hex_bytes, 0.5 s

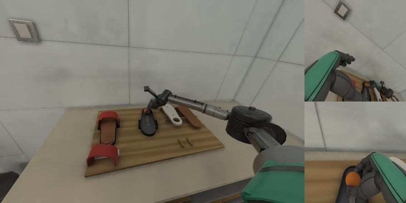R 4 424 625, -45 89 7, 16 0 99, 21, tips 15 22 124, 15 70 125, 6 45 63, -10 42 56, -22 42 51. L -384 81 243, 85 23 48, 50 -3 -87, 96, tips 15 12 123, 21 -106 124, 4 -106 125, -13 -107 122, -28 -104 102. Head -31 21. Camera 1275, 5 49 87, 100 -9 0

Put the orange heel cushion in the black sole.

7E983D801800800800F078008008008008008008008008008008008008008008008007FF800800800800000800800800800800800800800800800800800800800800800800
